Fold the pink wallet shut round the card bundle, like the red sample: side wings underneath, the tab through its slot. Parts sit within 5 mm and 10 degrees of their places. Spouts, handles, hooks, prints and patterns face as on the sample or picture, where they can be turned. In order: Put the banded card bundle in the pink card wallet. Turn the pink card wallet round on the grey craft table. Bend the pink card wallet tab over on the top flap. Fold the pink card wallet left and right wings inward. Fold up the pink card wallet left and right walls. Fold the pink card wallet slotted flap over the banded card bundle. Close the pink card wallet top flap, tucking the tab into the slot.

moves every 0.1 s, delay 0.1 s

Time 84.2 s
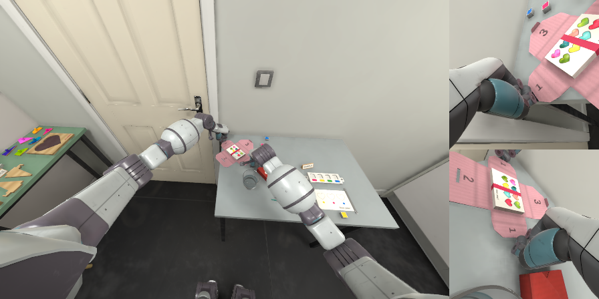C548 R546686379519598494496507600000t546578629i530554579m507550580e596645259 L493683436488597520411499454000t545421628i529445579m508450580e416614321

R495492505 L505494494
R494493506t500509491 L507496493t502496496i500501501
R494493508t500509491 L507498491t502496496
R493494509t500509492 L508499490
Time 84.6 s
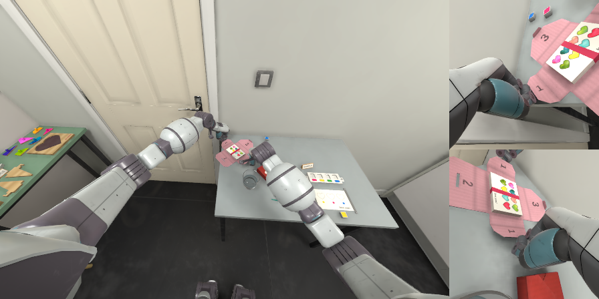C548 R545683381519598494496507600000t546578628i529553579m507550580e596645261 L494679436489597520411499454000t546420625i529445579m508450580e414614322

R492496509t500509493 L507500490
R492497510 L507500491t501498499
R492499510 L507501491t501498500
R494500510t499507495i500499501 L506502492t500498500i500499500
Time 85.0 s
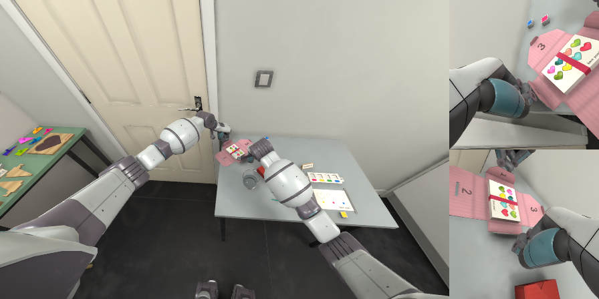C548 R543681384519598494496507600000t547580624i530554579m507550580e593644265 L497678432489598519411499454000t547419624i529445579m508450580e413614320

R498508503t499501499 L501508498t499500500i499500500
R502517496t500499501 L497517503t499501500
R504520493t500499501i500499500 L496520504t499502500i500501501
R503514496 L497515504i501500500
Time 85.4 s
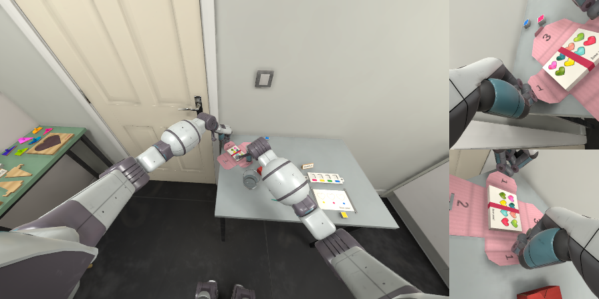C548 R542683385519598493497507600000t547579626i530554579m507550580e592644265 L498681430489597519411499454000t548420626i528445579m508450580e414616319

R502507499 Li501500500
L500504500i501501500
L500502499i500501500
Rt499502500
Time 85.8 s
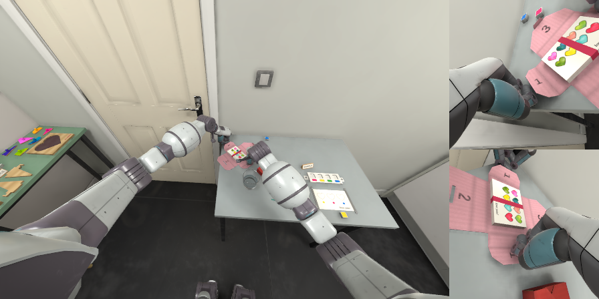C548 R543687384519598494496507600000t547578626i530553579m507550580e592645263 L497684432489597520411499454000t547422626i529445579m508450580e415616319

Rt499502500 Lt499499500i500501500
Ri500499501
Rt498502499 L499497500
R500503500 L498488500t499498500i501502500
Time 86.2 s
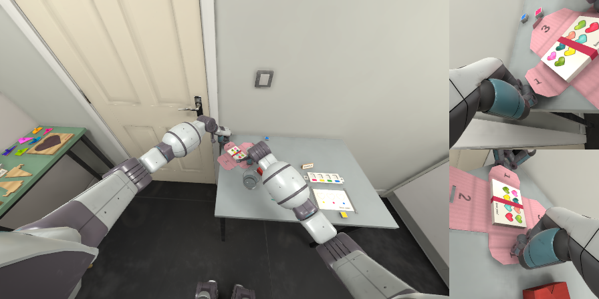C548 R543687384519598494496507600000t547579626i530553579m507550580e592645263 L497684432489597520411499454000t547422626i529446579m508450580e415616319

R500504500t498503499 L498481499
L500479495i500501501
R500504499 L502487490498503500500
L506495486496509498500
